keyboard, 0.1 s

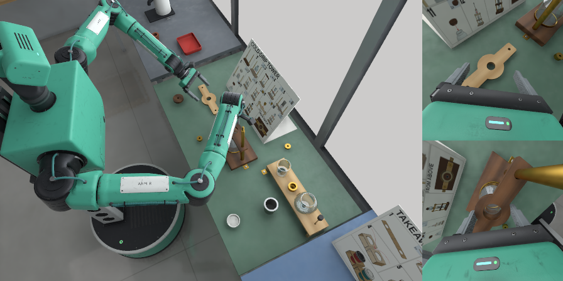R 12 1065 654, 2 100 0, -42 1 -91, 77. L -143 1156 959, 65 68 -35, -48 0 -88, 104. Base. Camera 1215, -7 87 49, 100 8 0

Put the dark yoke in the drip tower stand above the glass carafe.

R> x10
